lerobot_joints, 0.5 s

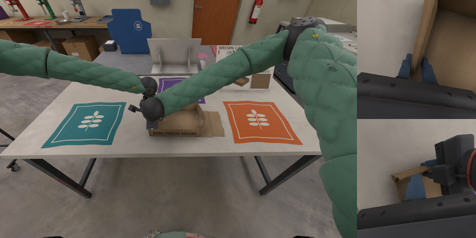R joints 101 17 -114 124 -132 67 28, 625 136 90, 53 23 -81, 84 -2 55, 0. L joints 104 38 -122 113 -89 64 70, 696 140 31, 0 0 -100, -2 -100 0, 22. Torso joints 646. Base. Head 0 45. Camera 146 2 587, 70 0 -71, 0 -100 0
{"right_j1.pos": 100.9, "right_j2.pos": 16.7, "right_j3.pos": -113.9, "right_j4.pos": 124.0, "right_j5.pos": -132.1, "right_j6.pos": 67.3, "right_j7.pos": 28.4, "right_grip.pos": 0, "left_j1.pos": 103.8, "left_j2.pos": 38.3, "left_j3.pos": -122.1, "left_j4.pos": 112.9, "left_j5.pos": -89.3, "left_j6.pos": 64.2, "left_j7.pos": 70.4, "left_grip.pos": 20, "t1.pos": 646.0, "forward.pos": 0.0, "left.pos": 0.0, "turn_left.pos": 0.0, "pan.pos": -0.1, "tilt.pos": 44.9}

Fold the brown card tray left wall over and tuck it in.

{"right_j1.pos": 100.8, "right_j2.pos": 16.7, "right_j3.pos": -114.0, "right_j4.pos": 123.9, "right_j5.pos": -132.3, "right_j6.pos": 67.2, "right_j7.pos": 28.5, "right_grip.pos": 0, "left_j1.pos": 104.8, "left_j2.pos": 34.3, "left_j3.pos": -124.9, "left_j4.pos": 112.0, "left_j5.pos": -91.1, "left_j6.pos": 68.7, "left_j7.pos": 73.6, "left_grip.pos": 19, "t1.pos": 647.7, "forward.pos": 0.0, "left.pos": -0.1, "turn_left.pos": 0.0, "pan.pos": -0.1, "tilt.pos": 44.8}
